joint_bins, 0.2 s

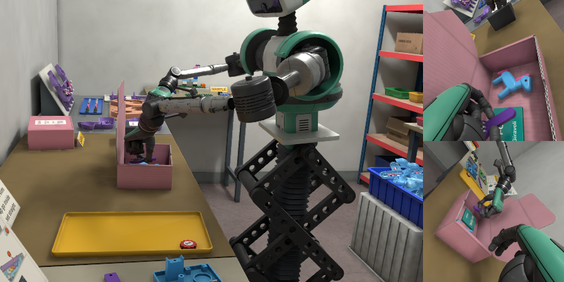R joints 12 78 -19 118 119 -38 -78, 447 -209 140, 39 26 -88, 15 93 34, 50, tips 15 14 124, 24 79 125, 7 80 126, -10 40 66, -21 39 59. L joints 79 47 -91 100 86 -43 -15, 491 69 62, -2 0 -100, -43 90 0, 4, tips 18 -33 106, 18 -59 108, 6 -45 63, -10 -43 56, -22 -42 51. Torso joints 257. Base. Camera 546 1434 495, -18 -95 -25, -98 17 6

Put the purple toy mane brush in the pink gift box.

127 129 129 128 129 128 127 133 128 128 128 128 128 128 128 128 128 128 128 128 128 128 128 117 122 123 116 123 140 122 0 128 128 128 128 128 128 128 128 128 128 128 128 128 128 128 128 128 128 128
